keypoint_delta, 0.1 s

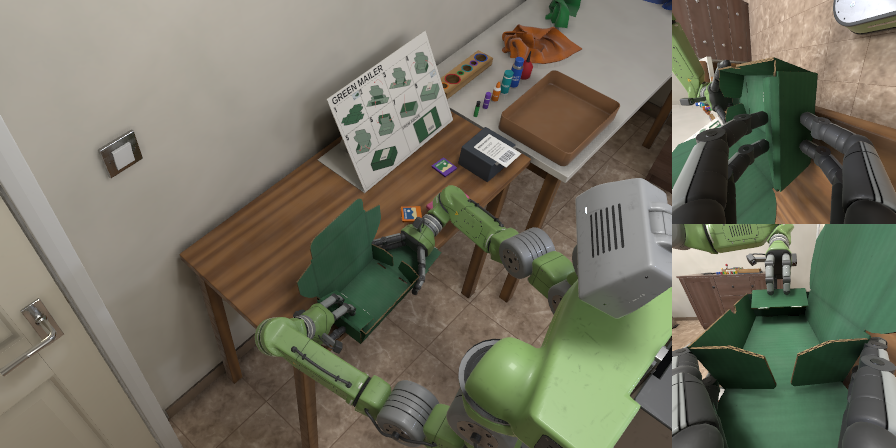R 144 1371 917, -67 22 -71, -73 0 69, 126, tips 18 -90 137, 18 94 136, -18 88 141, -18 -82 143. L 16 1349 767, 53 64 55, -44 77 -47, 34, tips 19 25 147, 18 -25 146, -18 -25 146, -18 28 147. Base. Camera 2182, 0 79 61, 100 0 0

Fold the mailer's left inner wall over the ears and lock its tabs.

R500500500499501500499501500t500511506i500501498m500476509r500514505 L513494512479519480483537484t500500500i500500500m500500500r500497499 B500500500
